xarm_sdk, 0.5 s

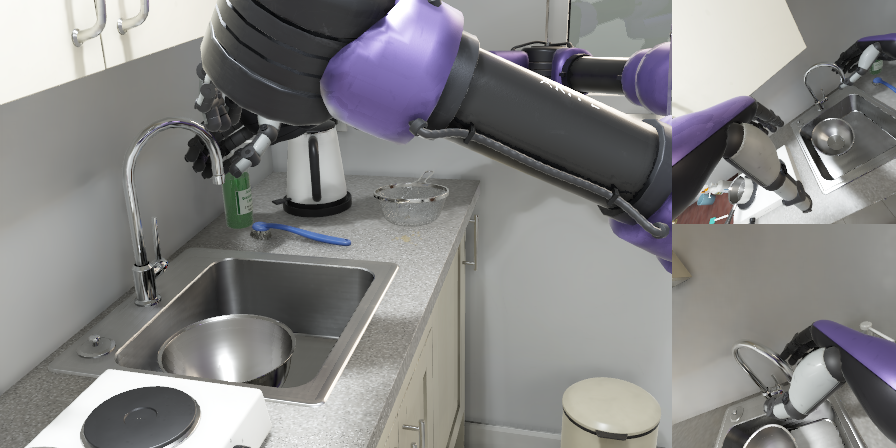R 959 -281 258, 36 77 -53, 91 -42 0, 105, tips 26 16 218, 37 148 219, 7 148 219, -22 149 213, -48 152 191. L 663 47 440, 0 0 -100, -100 0 0, 168, tips 26 19 216, 37 -182 218, 7 -183 219, -22 -184 213, -49 -181 180. Camera 261 1060 695, 30 -88 -37, -95 -30 -6
right.set_servo_cartesian([959.1, -281.3, 257.9, -179.9, -58.0, 64.8])
right.set_gripper_position(533)
right.move_thumb(26.5, 16.4, 217.6)
right.move_index(36.7, 147.8, 219.4)
right.move_middle(7.1, 148.0, 219.3)
right.move_ring(-21.8, 148.8, 212.8)
right.move_little(-47.9, 151.9, 190.8)
left.set_servo_cartesian([662.7, 47.1, 440.4, -179.9, 0.2, -89.9])
left.set_gripper_position(850)
left.move_thumb(26.4, 18.6, 216.2)
left.move_index(36.8, -182.4, 218.3)
left.move_middle(7.0, -183.0, 219.2)
left.move_ring(-21.9, -184.0, 212.7)
left.move_little(-49.0, -180.8, 180.0)

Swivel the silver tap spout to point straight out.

right.set_servo_cartesian([957.9, -281.4, 258.8, -179.8, -58.0, 64.8])
right.set_gripper_position(527)
right.move_thumb(26.5, 17.4, 217.6)
right.move_index(36.7, 146.8, 219.4)
right.move_middle(7.1, 147.4, 219.2)
right.move_ring(-21.8, 148.6, 212.8)
right.move_little(-47.9, 149.9, 190.8)
left.set_servo_cartesian([662.5, 47.1, 440.4, -179.9, 0.1, -89.9])
